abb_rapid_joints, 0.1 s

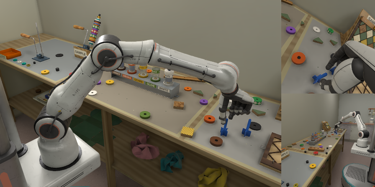R joints 44 33 75 16 53 -67, 644 -437 895, 0 0 -100, 99 -14 0, 18, tips 21 39 176, 22 95 178, 9 61 105, -14 57 93, -30 55 85. Torso joints 375. Base. Camera -250 -747 1518, 63 59 -50, 69 -73 1
MoveAbsJ [44.4,32.6,74.9,16.4,52.8,-66.6], vmax, fine, tool0;
g_MoveTo 17.9;
Set_thumb [21.5,38.8,176.5];
Set_index [21.7,94.6,177.9];
Set_middle [8.9,61.3,105.4];
Set_ring [-14.1,57.0,93.4];
Set_little [-30.4,55.4,84.6];
Set_torso [375.4];
Set_base [0.0,0.0,0.0];

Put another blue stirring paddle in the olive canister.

g_MoveTo 12.6;
Set_thumb [21.5,42.8,176.5];
Set_index [21.9,91.5,177.9];
Set_middle [8.0,61.7,105.5];
Set_ring [-14.1,57.1,93.1];
Set_little [-30.2,55.4,84.9];
Set_base [-0.1,0.1,0.0];
